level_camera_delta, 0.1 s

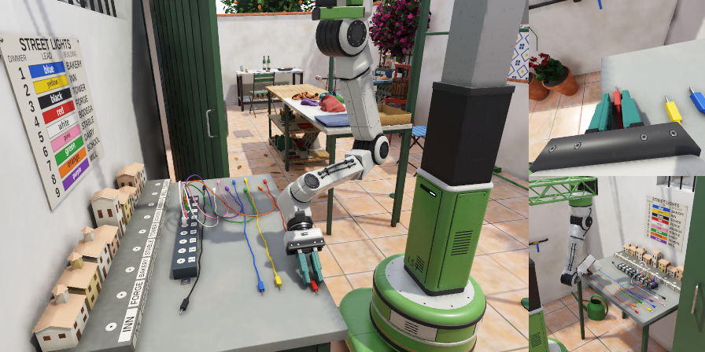R 101 543 646, 15 57 -81, -98 0 -18, 21. Base. Camera 562, -1 38 92, 100 3 0

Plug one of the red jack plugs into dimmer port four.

R500499500500499500479 B500500500
